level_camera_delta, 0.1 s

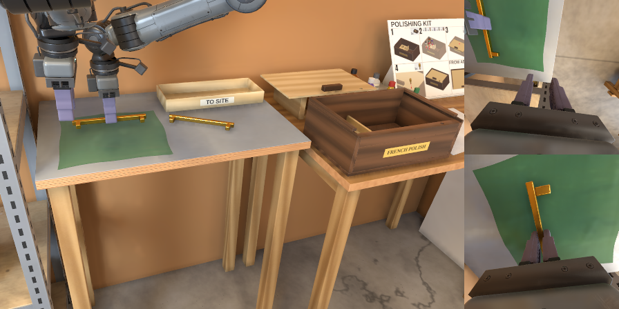R -292 460 943, 1 100 0, 34 0 -94, 11. L -317 349 740, -7 99 10, 26 11 -96, 35. Base. Camera 1354, 3 51 86, 100 -6 0

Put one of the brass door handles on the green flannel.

R500517500500500500489 L501500500500500500500 B500500500
